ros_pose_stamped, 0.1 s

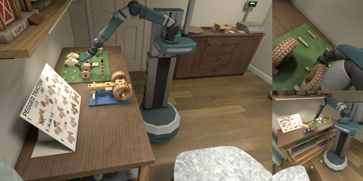R 77 -692 888, 0 0 -100, 0 -100 0, 63, tips 15 7 125, 24 85 125, 6 86 125. Base. Camera 1304 -546 1560, -79 18 -59, 19 98 4
pose: {position: {x: 0.0769, y: -0.6916, z: 0.8879}, orientation: {x: 1.000, y: 0.001, z: 0.000, w: 0.000}}
gripper: {position: 0.0632}
thumb: {thumb_x: 0.0153, thumb_y: 0.0072, thumb_z: 0.1246}
index: {index_x: 0.0236, index_y: 0.0851, index_z: 0.1254}
middle: {middle_x: 0.0062, middle_y: 0.0856, middle_z: 0.1252}
base: {forward: 0.0000, left: 0.0000, turn_left: 0.000}

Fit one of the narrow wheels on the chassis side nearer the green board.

pose: {position: {x: 0.0769, y: -0.6917, z: 0.8997}, orientation: {x: 1.000, y: 0.000, z: -0.001, w: 0.000}}
gripper: {position: 0.0484}
thumb: {thumb_x: 0.0162, thumb_y: 0.0238, thumb_z: 0.1233}
index: {index_x: 0.0229, index_y: 0.0754, index_z: 0.1252}
middle: {middle_x: 0.0061, middle_y: 0.0769, middle_z: 0.1241}
base: {forward: 0.0001, left: 0.0000, turn_left: 0.000}
